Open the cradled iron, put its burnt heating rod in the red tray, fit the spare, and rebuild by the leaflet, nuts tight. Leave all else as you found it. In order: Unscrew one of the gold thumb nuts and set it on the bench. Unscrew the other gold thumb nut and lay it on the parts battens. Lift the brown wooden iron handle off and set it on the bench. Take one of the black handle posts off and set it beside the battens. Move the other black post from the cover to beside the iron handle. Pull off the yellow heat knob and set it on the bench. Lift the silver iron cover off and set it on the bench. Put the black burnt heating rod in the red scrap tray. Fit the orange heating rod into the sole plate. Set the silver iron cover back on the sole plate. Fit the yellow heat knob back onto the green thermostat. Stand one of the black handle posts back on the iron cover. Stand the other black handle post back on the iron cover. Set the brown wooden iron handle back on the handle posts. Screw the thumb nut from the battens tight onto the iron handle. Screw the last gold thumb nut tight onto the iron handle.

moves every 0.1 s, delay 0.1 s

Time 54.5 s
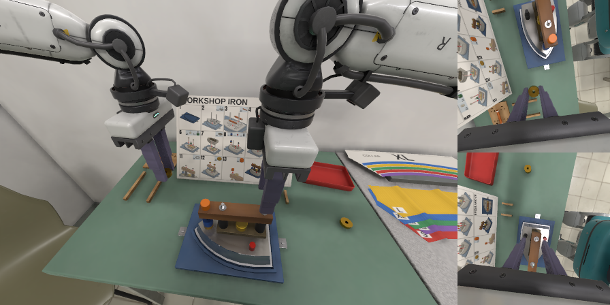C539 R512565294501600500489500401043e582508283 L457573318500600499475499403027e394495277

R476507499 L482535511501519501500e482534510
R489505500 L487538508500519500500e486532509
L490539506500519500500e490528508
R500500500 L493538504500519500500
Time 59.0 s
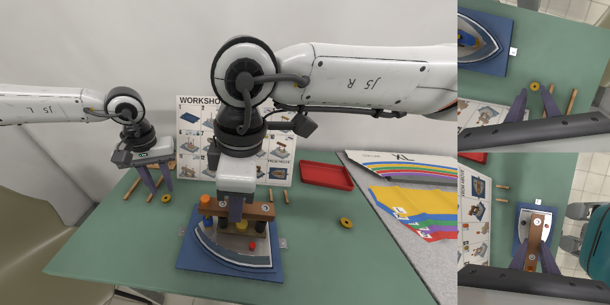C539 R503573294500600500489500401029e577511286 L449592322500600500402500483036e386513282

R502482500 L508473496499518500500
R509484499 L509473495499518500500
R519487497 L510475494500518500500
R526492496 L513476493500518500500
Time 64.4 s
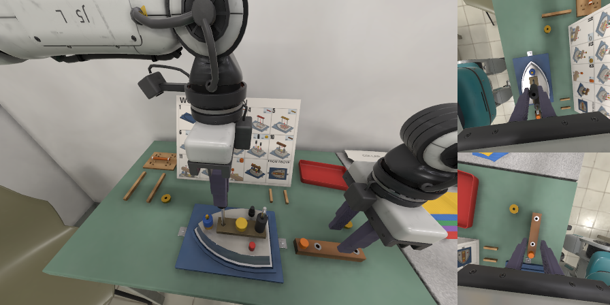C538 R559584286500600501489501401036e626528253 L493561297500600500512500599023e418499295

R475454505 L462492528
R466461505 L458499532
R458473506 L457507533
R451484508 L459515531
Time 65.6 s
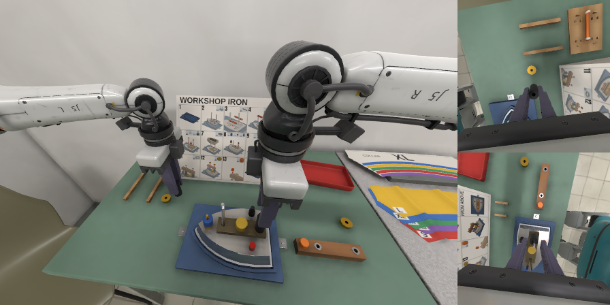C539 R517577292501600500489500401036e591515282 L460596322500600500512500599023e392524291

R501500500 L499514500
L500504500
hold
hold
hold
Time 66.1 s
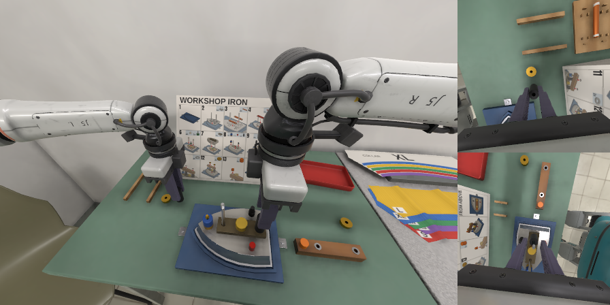C539 R518577292500600500489500401036e592516282 L460600322500600500511500599023e391525291

R500509500 L500505500
R500518500 L500509500
R500520500 L500510500
R501516500 L500507500
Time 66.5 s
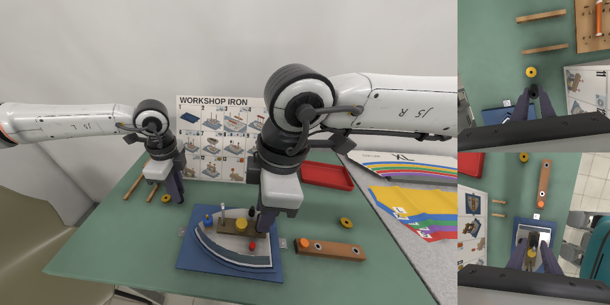C539 R518583292500600500489500401036e592519283 L460603322500600500511500599023e392526291

R501509499
R500504500
hold
R499500500500500500464 L500501500500500500513
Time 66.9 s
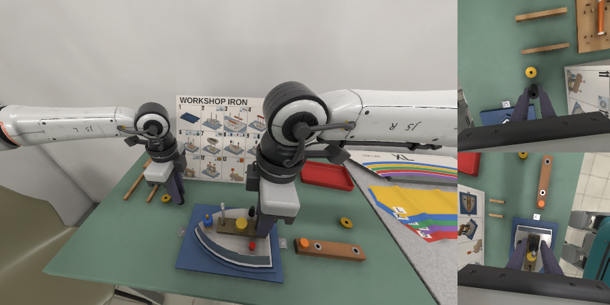C539 R518586292500600500489500401036e592520283 L460603322500600500511500599023e392527291

hold
R500499500
hold
hold
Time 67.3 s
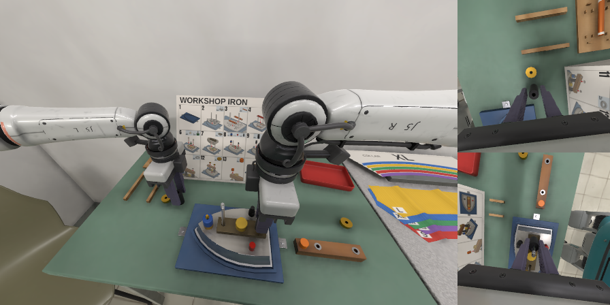C539 R518586292500600500489500401023e592520283 L460604322500600500511500599036e392527291

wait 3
R500491500 L500494500
R500479500 L500487500
R500467500 L500479500e499488497
R500460500 L500475500500500499540
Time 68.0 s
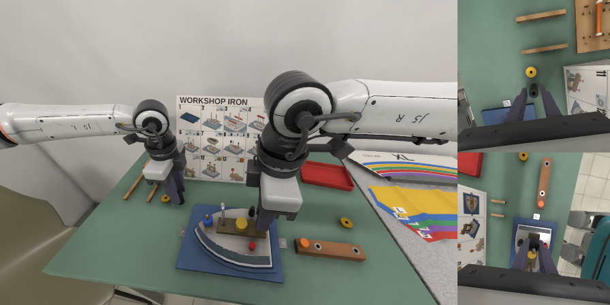C539 R518580292500600500489500401023e592516282 L460600322500600500512500599036e391524291

R500457500 L502476499499500493540
R503460501 L505479498498500486540
R516470505e511488489 L507479495498500482540
R533482510e524496485 L510478491498500482536
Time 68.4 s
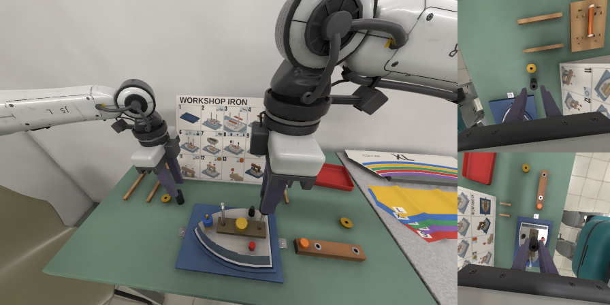C539 R519562293500600500489500401023e593509279 L461589321514599499512500599052e385524285

R543492514e532504482 L513480487498500482500
R548500516e534502477 L514483483498500482500
R549509516e533506476 L514487480497500482500
R546516515e530513479 L515490478497500482500
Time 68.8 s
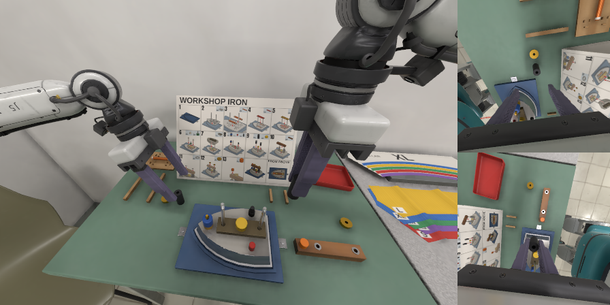C539 R538560299500600500489500401023e607511270 L466581315540592496511499599078e376528275

R540528513 L516494477498500482500
R533538511 L516496477498500482500
R524545508 L515497478497500482500
R517549505 L514497479497500482500
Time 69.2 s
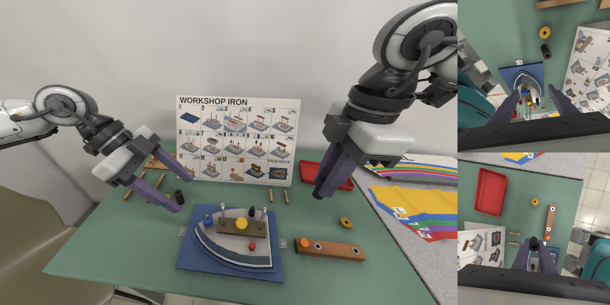C539 R554573304500600500489500401023e617521264 L473579305563577493511500599078e369534265

R510550503 L512496482498500482500
R506548502 L510495485498500482500
R503539501e504514498 L508495489498501482500
R501528500 L506496493498501484500
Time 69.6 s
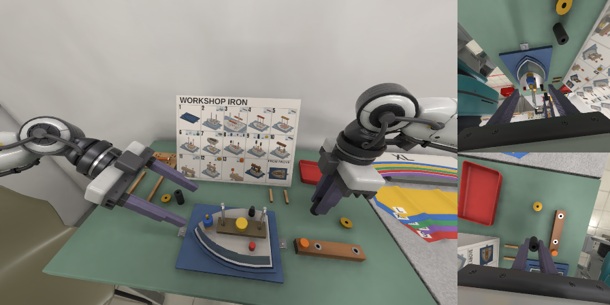C539 R558594305500600500489500401023e620529262 L478577298581558491511500599078e365538255

R500514500 L503498497499500490500
R500504500
hold
hold
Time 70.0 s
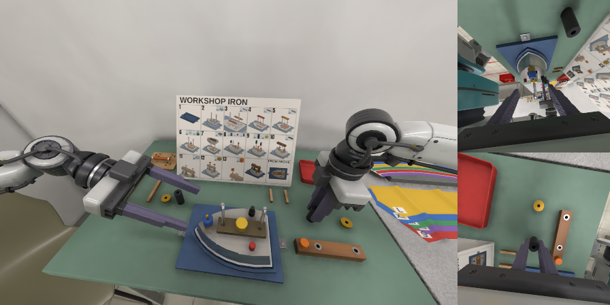C539 R558600305500600500489500401023e620531262 L479576296588547490511499599078e364539253

hold
R500505500
R500509500
R500510500
R500507500500500500513
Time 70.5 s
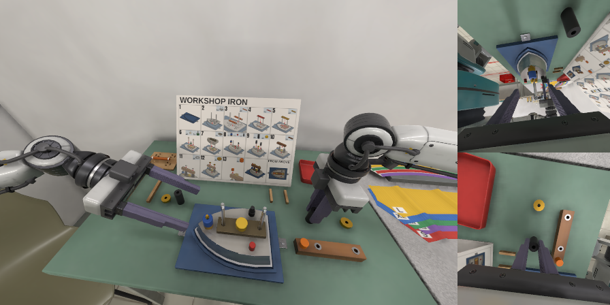C539 R558603305500600500489500401023e620532263 L479576296588547490511499599078e364539253

hold
hold
hold
hold
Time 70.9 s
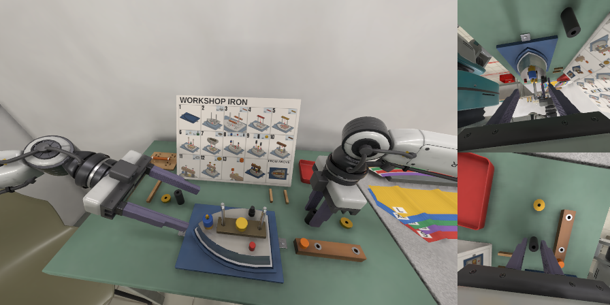C539 R558603305500600500489500401036e620532263 L479576296588547490511499599078e364539253

hold
R500495500 L509503499
R500489500 L518506498
R500482500 L524509498
R500476500500500500503 L526510498
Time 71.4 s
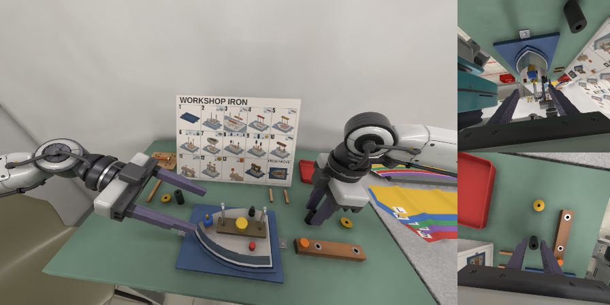C539 R558599305500600500489500401036e620531262 L486578296588547490512500599078e366539259

R498466500 L528510497
R496456500 L528510496e512501525
R491450498 L528510497e513498526
R484450496 L527510497
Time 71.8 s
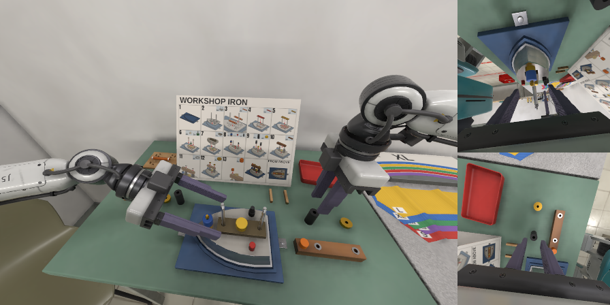C539 R556581305500600501489501401039e618523263 L498583294588547490512500599078e372540270

R473456494e481474513 L524514497
R462465492e475473517 L520517498
R453479489 L512516499
R448491488 L505514500
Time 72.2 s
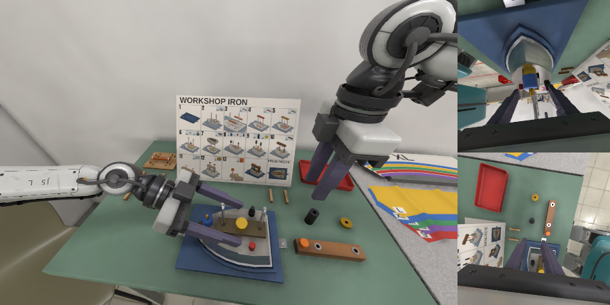C539 R541566301501600500489500401039e608513270 L507589293588547490512500599078e378542279

R446498487 L501511500
R446501488 L500508500
R448505488 L499505500
R451512489e462494516
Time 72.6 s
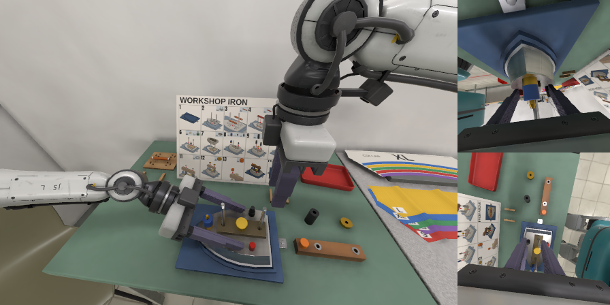C539 R518566296501600500489500401039e590508280 L507592293588547490511499599078e378543279

R465529492
R479543496
R491542498
R497530500
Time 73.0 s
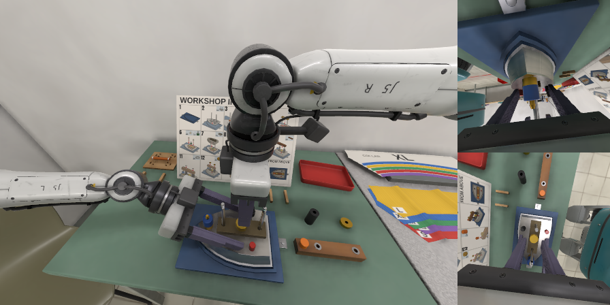C539 R507581293501600500489500401039e581513286 L507592293588546490511499599078e378543279

R499515500
R500505500
hold
hold
hold
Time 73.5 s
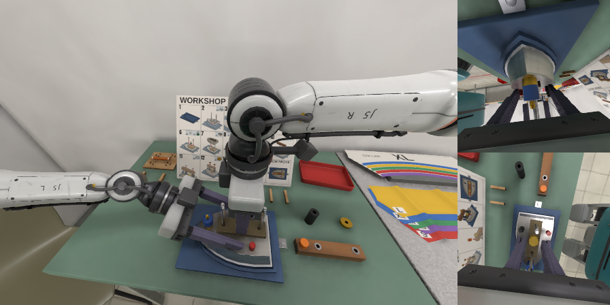C539 R507585293500600500489500401039e581515286 L507592293588546490511499599078e378543279

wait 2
R501507500
R501514500
R500515500
R500512501
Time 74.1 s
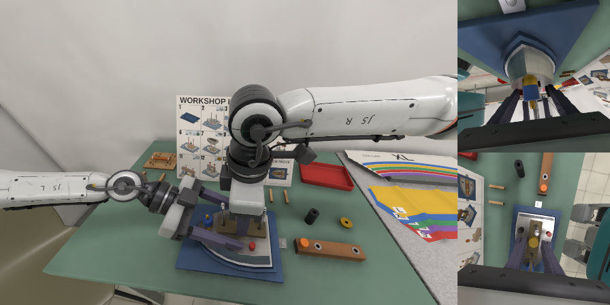C539 R507589293500600500489500401039e581517287 L507592293588546490511499599078e378543279

R500507500
hold
hold
R500500501500500500461
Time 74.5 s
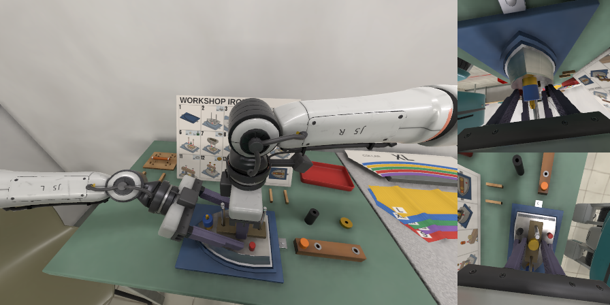C539 R507591293500600500489500401039e581518287 L507592293588546490511499599078e378543279

hold
hold
R500500500
hold
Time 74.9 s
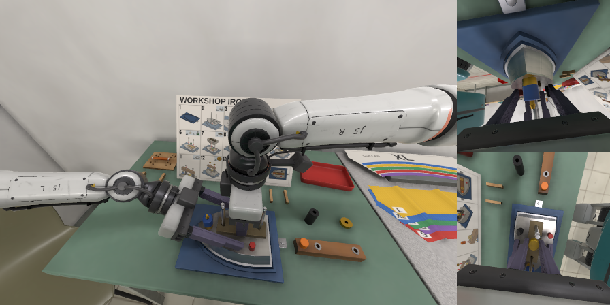C539 R507591293500600500489500401027e581518287 L507592293588546490511499599078e378543279

hold
R500496500 L499506500
R500493500 L499509500
R500489500 L499511499
R500486500 L499514499
R500486500 L498514499
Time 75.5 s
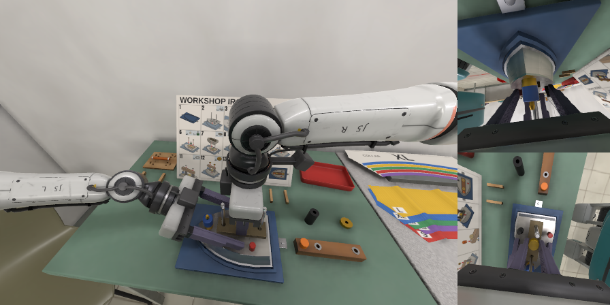C538 R507588294500600501489501401027e582517287 L508592294589545491511499599078e378545279

R500493501499500500500 L497514500500500503500
R500496502
hold
hold
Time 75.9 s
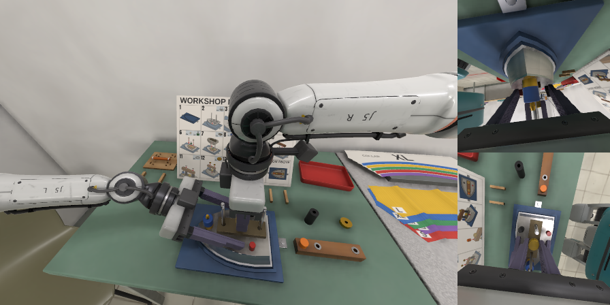C538 R507586294500600500489500401027e582516287 L508592294589544491511499599078e378545279

hold
R500494500 L498509500
R500486500 L498503499
R501476501 L498494499
R501470501 L499486500500501504500
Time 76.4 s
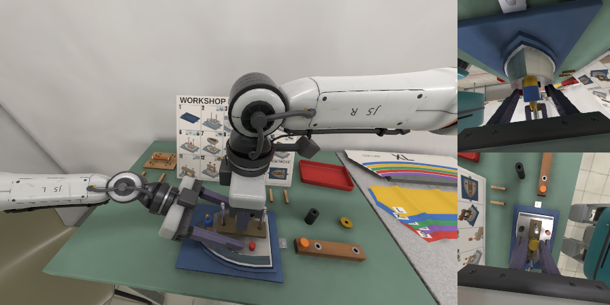C539 R507581293500600500489500401027e582513286 L507592293588546490511500599078e378543278

R500467500 L500488500501501508500
R502469500 L500496500502500514500
R516476503e513488490 L499499500502500518500e518460519
R532484505 L499500500502500519500
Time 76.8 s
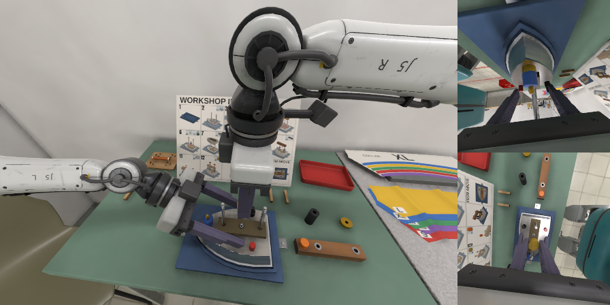C539 R508568294500600500489500401027e584507283 L507588293581558491511500599078e383531284

R543493507 L500499500502500518500
R548499508 L500498501502500518500
R550501508 L499498501502499518500
R551501508 L499498501502499518500
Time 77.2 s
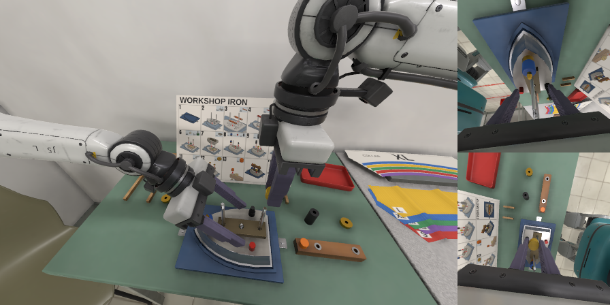C539 R527565297499600500489500401027e600511275 L507588293562579493512500599078e394516291

R550504508 L498498500502500518500
R549508509 L498498500502500518500
R548514508e530514475 L498498500502500518500e538472506
R546520507e527515475 L497499500502500518500
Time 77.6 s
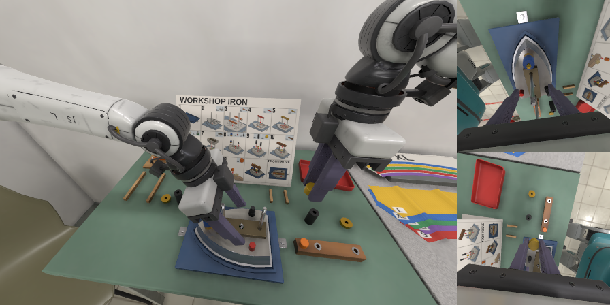C539 R548567300499600500489500401027e615517265 L506587293538592496511500599078e410504294

R540528506e524519477 L497499500502500517500
R534535506e519519480 L496499500502500517500
R527542505 L496499501502501518500
R521545504 L496499501502500517472
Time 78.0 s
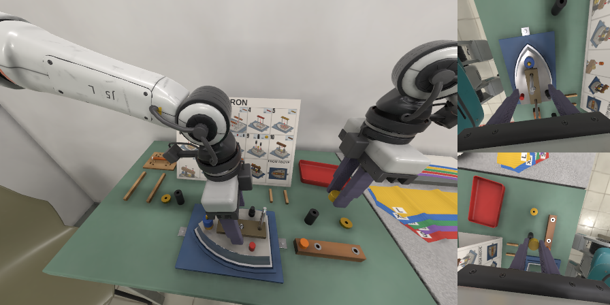C539 R565581303500600499489499401027e624525256 L504586294513599499511500599078e427496295

R514547503 L498500500501500510500
R509546502
R504538501 L499500500
R501526500 L500500500500500500500
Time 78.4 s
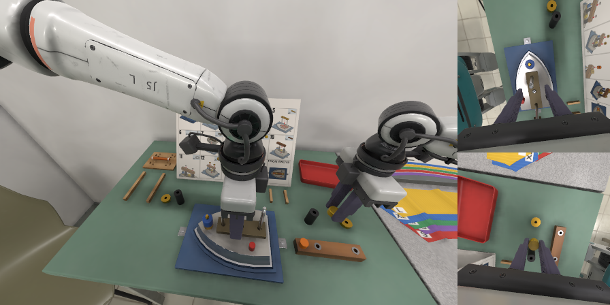C539 R571601304500600499489499401027e626534253 L504586294500600500511500599050e432495295

R500513499
R500504500
hold
hold
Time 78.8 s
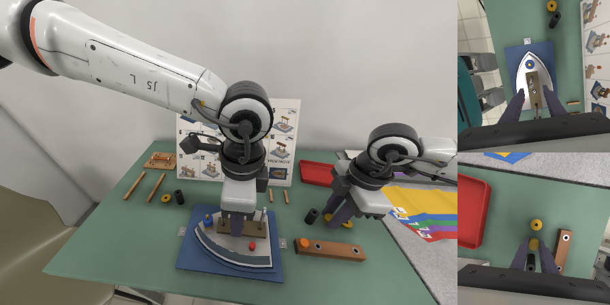C539 R571606304500600500489500401027e626535253 L504586294500600500511500599050e433495295

R500504500 L500509500
R500509500 L501518500
R500510500 L501521500
R500507500 L500517500
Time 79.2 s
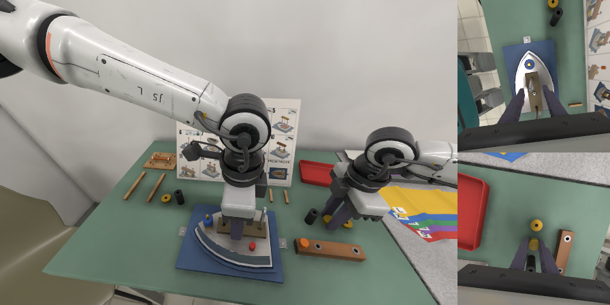C539 R571609304500600500489500401027e626536253 L504592294500600500511500599050e434497297

L500510499
hold
L500500500
R500502500500500500511 L500499500500500500460
L500499500500500500460
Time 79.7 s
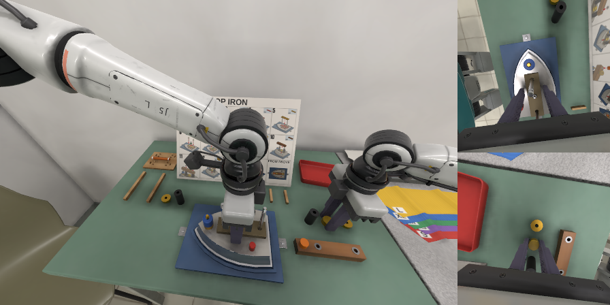C539 R571609304500600500489500401027e626536253 L504595294500600500511500599050e435498297

L500500500500500500460
hold
L500500500500500500464
hold
